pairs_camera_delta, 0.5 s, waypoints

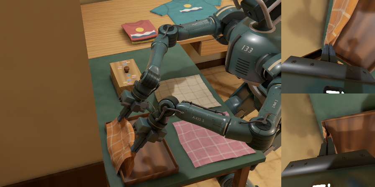R -78 102 1431, -55 74 39, 79 29 54, 3. L -20 197 1268, -55 74 38, 79 30 54, 2. Base. Camera 1062, -3 -77 -63

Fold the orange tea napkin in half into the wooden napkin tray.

R: position x=+30 y=+17 z=+25 rotation rx=-0.7 ry=-1.2 rz=+1.6 grip=-3 | L: position x=+45 y=+20 z=+34 rotation rx=+0.0 ry=-1.2 rz=+1.4 grip=-2 | base forward=+0 left=+0 turn_left=+0.0
